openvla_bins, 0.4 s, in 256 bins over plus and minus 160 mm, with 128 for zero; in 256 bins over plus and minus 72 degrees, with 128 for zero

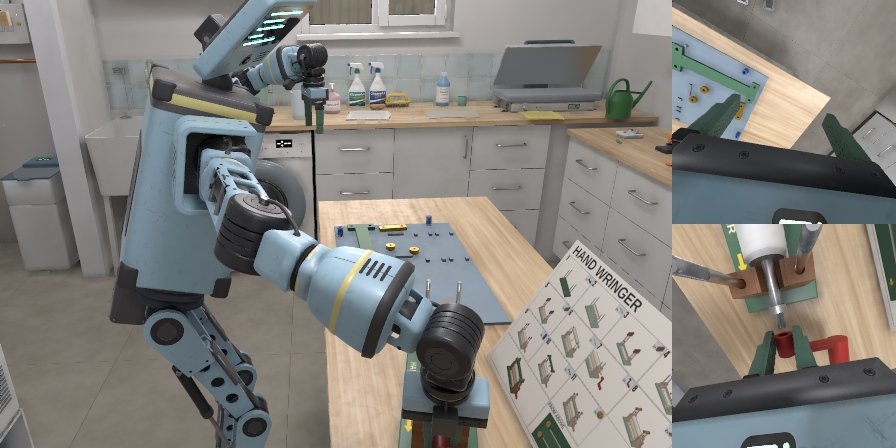R 152 315 775, 5 82 56, 98 6 -17, 23. L -68 -306 1668, 1 92 39, -32 -36 88, 110. Base. Camera 689, -1 -92 -38

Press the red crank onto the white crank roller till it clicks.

130 124 135 128 129 128 0 128 128 128 128 128 128 255 128 128 128
